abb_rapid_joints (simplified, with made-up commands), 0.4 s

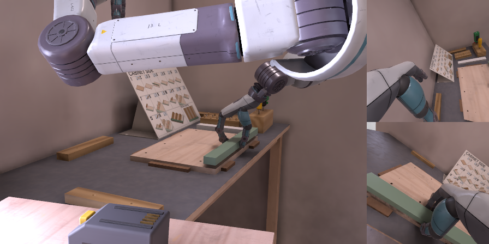R joints 103 49 -104 131 36 -60 67, 557 -56 898, 0 -1 -100, 87 49 -1, 37, tips 22 27 153, 31 84 154, 6 85 154. L joints 96 47 -33 99 75 -99 11, 734 279 1312, 0 0 -100, -87 49 0, 119, tips 21 14 152, 30 -130 154, 6 -130 154. Torso joints 483. Base. Camera -449 855 1259, 80 -56 -21, -57 -82 0
T_ROB_R: MoveAbsJ [103.1,49.5,-104.4,130.8,36.4,-60.2,67.4], v10, fine, tool0;
T_ROB_R: g_MoveTo 36.9;
T_ROB_R: Set_thumb [22.3,27.0,153.1];
T_ROB_R: Set_index [31.2,84.1,154.4];
T_ROB_R: Set_middle [6.2,84.5,153.9];
T_ROB_L: MoveAbsJ [96.3,46.9,-33.3,99.5,74.8,-99.3,10.8], v10, fine, tool0;
T_ROB_L: g_MoveTo 119.0;
T_ROB_L: Set_thumb [21.4,13.6,151.9];
T_ROB_L: Set_index [29.9,-129.7,153.6];
T_ROB_L: Set_middle [5.8,-130.2,154.4];
Set_torso [483.0];
Set_base [0.0,0.0,0.0];

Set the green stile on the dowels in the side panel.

T_ROB_R: MoveAbsJ [105.6,50.1,-103.7,132.0,39.8,-60.9,66.5], v80, fine, tool0;
T_ROB_R: g_MoveTo 44.5;
T_ROB_R: Set_thumb [22.3,22.6,153.2];
T_ROB_R: Set_index [30.8,89.9,154.7];
T_ROB_R: Set_middle [6.2,90.5,154.0];
T_ROB_L: MoveAbsJ [96.0,46.9,-33.3,99.5,74.8,-99.2,10.8], v10, fine, tool0;
T_ROB_L: Set_thumb [21.3,13.5,151.9];
T_ROB_L: Set_index [30.0,-129.5,153.6];
T_ROB_L: Set_middle [5.8,-130.1,154.5];
Set_torso [484.6];
Set_base [-0.1,-0.2,0.0];
